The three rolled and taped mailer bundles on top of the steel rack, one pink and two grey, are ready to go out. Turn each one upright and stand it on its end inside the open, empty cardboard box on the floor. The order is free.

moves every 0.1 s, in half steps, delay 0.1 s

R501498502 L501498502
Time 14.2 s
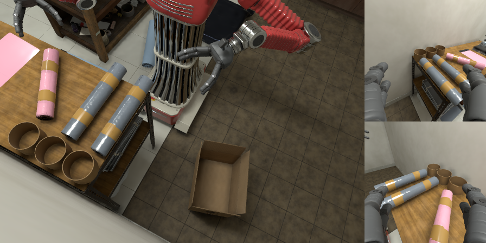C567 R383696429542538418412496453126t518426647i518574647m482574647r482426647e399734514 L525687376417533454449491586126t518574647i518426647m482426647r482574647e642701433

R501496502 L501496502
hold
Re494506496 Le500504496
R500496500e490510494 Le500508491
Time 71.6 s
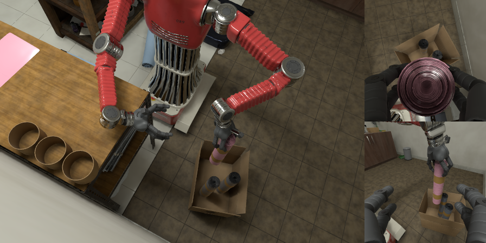C567 R503753358592537510511500401111t518437646i518564647m482564646r482436647e439730434 L573778346526594479438500421050t520534646i518468646m482468646r482535646e627716402

L534516505497476499500i501548475m501548477r501452478
L523508506499486498500i501548476m501548478r501452479
L511496503500492500500t499466487i501548476m501548477r501452478
Li501548476m501548477r501452478
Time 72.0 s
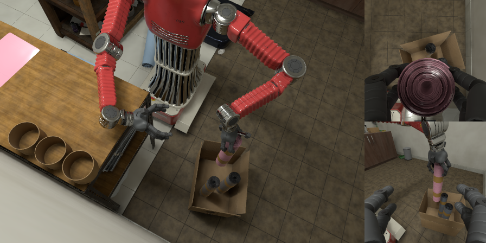C567 R503753358592537511511500401111t518437646i518564647m482564646r482436647e439730434 L581784346529594483454499411050t520534646i518468646m482468646r482535646e629717404

R499496503 L499490503i501548476m501548477r501452478
Li501548476m501548477r501452478
Li501548476m501548477r502452478
Li502548476m502548477r502452478
L499496503i502548476m502548477r502452478
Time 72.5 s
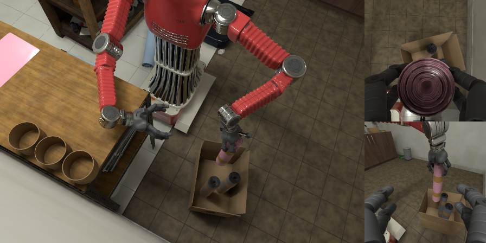C567 R503753358592537511511500401111t518437646i518564647m482564646r482436647e439730434 L582784346529594484455499411050t519534646i518468646m482468646r482535646e630717404

L499506503502502504500i502548476m502548477r502452478
L499528503i502548476m502548477r502452478
L499554503502502504500i502548476m502548477r502452478
L498576501502502504500i502548476m502548477r502452478e491512491
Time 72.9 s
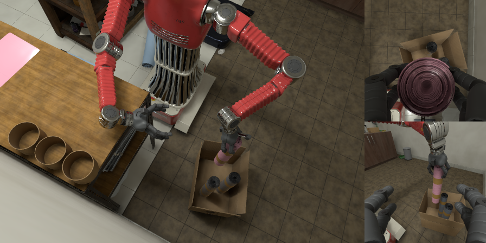C567 R503753359592537510511500401111t518437646i518564647m482564646r482436647e439730434 L581790346527595485454499411050t519534646i518468646m482468646r482535646e630718404

L501586502i502548476m502548477r502452478
L499592503i502548476m502548477r502452478
L500596504i502548476m502548477r502452478
L499596503i502548476m502548477r502452478
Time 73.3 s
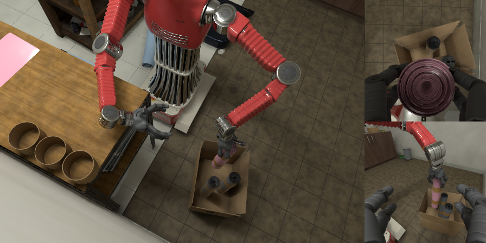C567 R503753358592537510511500401111t518437646i518564647m482564646r482436647e438730434 L581811346526596486454500411050t519534646i518468646m482468646r482535646e627722402

L498594501i502548476m502548477r502452478
L499596503i502548476m502548477r502452478
L499598503i502548476m502548477r502452478e467540483
L499596503i502548476m502548477r502452478e462542483
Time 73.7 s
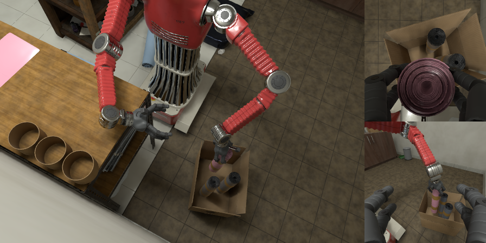C567 R503753358592537510511500401111t518437646i518564647m482564646r482436647e438730434 L581834346526596486454500411050t519534646i518468646m482468646r482535646e621731398

L499594503i502548476m502548477r502452478e460546487
L499596503i502548476m502548477r502452478
L501596502i502548476m502548477r502452478
L501594502i502548476m502548477r502452478
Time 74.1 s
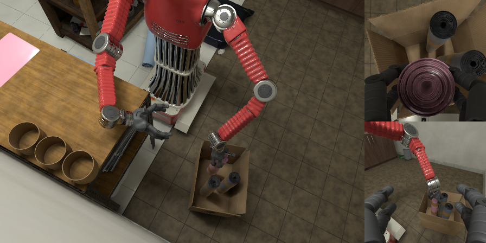C567 R503753358592537510511500401111t518437646i518564647m482564646r482436647e438730434 L581856346526596486454500411050t519534646i518468646m482468646r482534646e611742395

L499594503i502548476m502548477r502452478
L499588503i502548476m502548477r502452478
L498582501i502548476m502548477r502452478
L501564502i502548476m502548477r502452478
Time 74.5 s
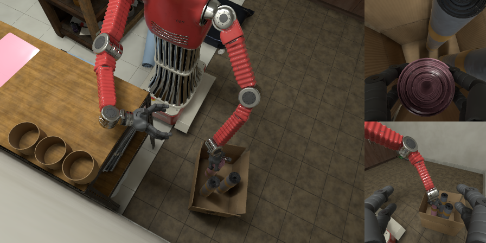C567 R503753358592537510511500401111t518437646i518564647m482564646r482436647e438730434 L581878346526596486454500411050t519534646i518468646m482468646r482535646e599756396

L501540502i502548476m502548477r502452478
L500516500i502548476m502548477r502452478
Li502548476m502548477r502452478
Li502548476m502548477r502452478
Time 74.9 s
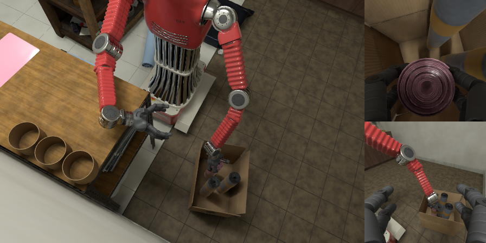C567 R503753358592537510511500401111t518437646i518564647m482564646r482436647e438730434 L581887347526596486454500411050t519534646i518468646m482468646r482535646e590765398

L500490500i502548476m502548477r502452478
Li502548476m502548477r502452478
L500494500i502548476m502548477r503452478
L500498500i502548476m502548477r503452478
L498502501i503548476m503548477r503452478
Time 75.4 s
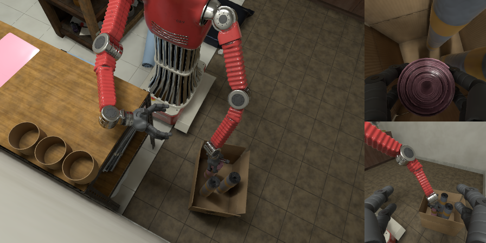C567 R503753358592537511511500401111t518437646i518564647m482564646r482436647e439730434 L581888347526596486454499411050t519534646i518468646m482468646r482535646e590765399

L498502501i503548476m503548477r503452478
L500502500t498466488i503548476m503548477r503452478
L500502500i503548476m503548477r503452478
L501504502i503548476m503548477r503452478
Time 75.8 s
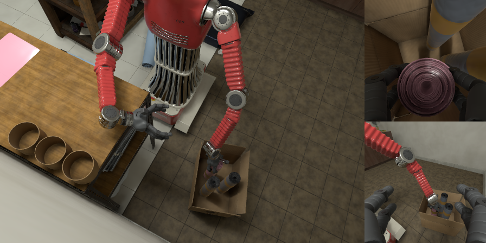C567 R503753358592537511511500401111t518437646i518564647m482564646r482436647e439730434 L581890346526596486454499411050t519534646i518468646m482468646r482534646e587767399

L501504502i503548476m503548477r503452478
L499506503i503548476m503548477r503452478
L499510503i503548476m503548477r503453478
L501496502i503548477m503548478r503453479
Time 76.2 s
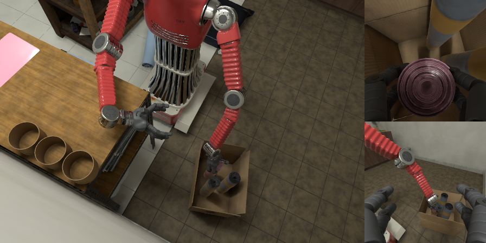C567 R503753359592537510511500401111t518437646i518564647m482564646r482436647e439730434 L581891346526595486454499411050t518534646i518468646m482467646r482534646e585769400

L502496504i503548477m503548478r503453479
Li503548476m503548477r503453478
Li503548477m503548478r503453479
Li503548476m503548477r503453478
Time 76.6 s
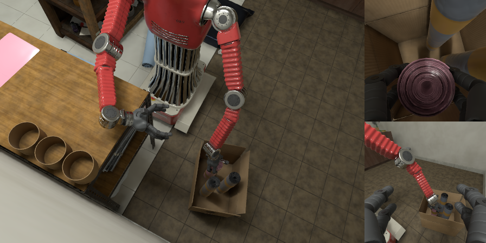C567 R503753359592537511511500401111t518437646i518564647m482564646r482436647e439730434 L581891346526595486454499411050t518534646i518468646m482468646r482534646e586768400

Li503548476m503548477r503453478
Lt500482496i502527492m502527492r502474493
L499500503t500499500i500501500m500501500r500499500
Lt500501500i500500501m500500501r500501500
Li500500501m500499500
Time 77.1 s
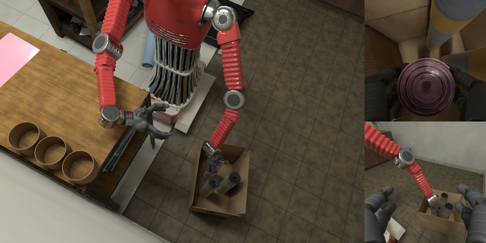C567 R503753359592537510511500401111t518437646i518564647m482564646r482436647e439730434 L581891347526595486454499411053t519536646i518466646m482466646r482536646e586768400

L501492502t499500500i500501500
L499478503t500501500i500500499r500501500
L496454502t500504500i500496499m500497500r500504500
L493426504t500509500i500489499m500491500r500508500
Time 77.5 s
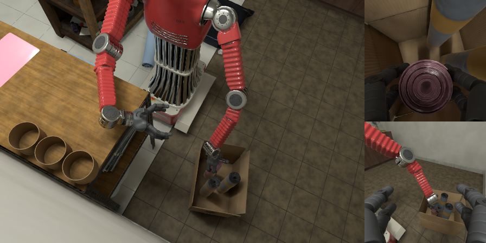C567 R503753359592537511511500401111t518437646i518564647m482564646r482436647e439730434 L581888347526595486454499411056t518537646i518465647m482464646r482538646e588767399

L488404506t500511500i500487500m500487500r500511500
L486394507t500511500i500488500m500487500r500511500
L486384507t500510500i500489500m500489500r500511500
L488384506t500510500i500489500m500490500r500510500
